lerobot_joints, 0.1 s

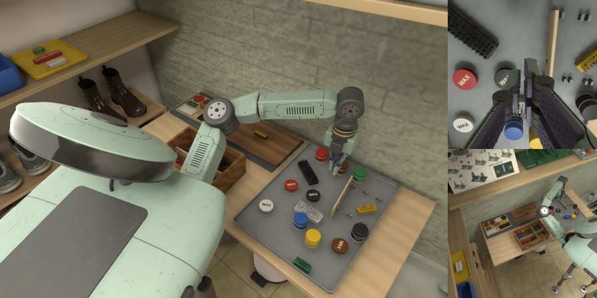R joints -6 115 83 84 65 99 -69, 633 -347 133, 0 0 -100, -23 -97 0, 4. Torso joints 593. Base. Camera -90 -350 864, 64 35 -69, 41 -91 -8
{"j1.pos": -5.9, "j2.pos": 115.4, "j3.pos": 83.1, "j4.pos": 84.2, "j5.pos": 65.0, "j6.pos": 98.8, "j7.pos": -68.8, "grip.pos": 3, "t1.pos": 592.6, "forward.pos": 0.0, "left.pos": 0.0, "turn_left.pos": 0.0}

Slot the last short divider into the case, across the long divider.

{"j1.pos": 0.2, "j2.pos": 113.5, "j3.pos": 86.6, "j4.pos": 79.8, "j5.pos": 67.2, "j6.pos": 97.1, "j7.pos": -69.6, "grip.pos": 18, "t1.pos": 592.6, "forward.pos": 0.0, "left.pos": 0.0, "turn_left.pos": 0.0}
